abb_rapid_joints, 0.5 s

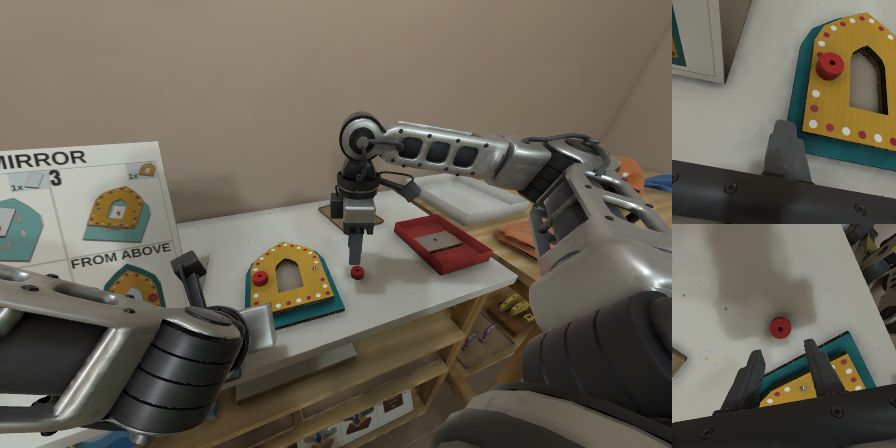R joints 106 69 -93 119 -79 98 -2, 367 -286 70, 1 0 -100, -79 61 0, 42. L joints 129 -4 -121 125 -120 57 -55, 374 -61 23, 64 -21 -74, -31 -95 0, 0. Torso joints 226. Base. Head -37 32. Camera 112 -54 341, 68 -51 -53, -60 -80 0
T_ROB_R: MoveAbsJ [106.3,69.2,-92.6,118.8,-78.8,97.9,-2.3], vmax, fine, tool0;
T_ROB_R: g_MoveTo 42.2;
T_ROB_L: MoveAbsJ [129.5,-4.0,-121.2,124.8,-120.0,57.2,-55.3], vmax, fine, tool0;
T_ROB_L: g_MoveTo 0.0;
Set_torso [225.9];
Set_base [0.0,0.0,0.0];
Set_head [-36.5,31.7];

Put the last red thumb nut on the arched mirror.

T_ROB_R: MoveAbsJ [105.8,71.1,-91.9,119.1,-79.1,98.5,-12.3], vmax, fine, tool0;
T_ROB_L: MoveAbsJ [129.2,-4.1,-121.4,124.6,-119.8,57.0,-55.5], vmax, fine, tool0;
